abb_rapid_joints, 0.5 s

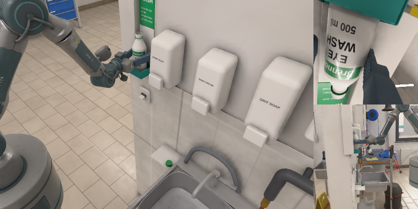R joints -87 31 121 -23 -64 11, -21 695 1415, -30 95 1, -95 -30 0, 80. Torso joints 469. Camera 748 12 1950, -51 57 -64, 73 68 2
MoveAbsJ [-87.1,30.7,120.7,-22.7,-64.1,10.6], vmax, fine, tool0;
g_MoveTo 80.4;
Set_torso [468.6];

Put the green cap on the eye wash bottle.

MoveAbsJ [-86.7,27.3,131.5,-17.7,-68.5,6.8], vmax, fine, tool0;
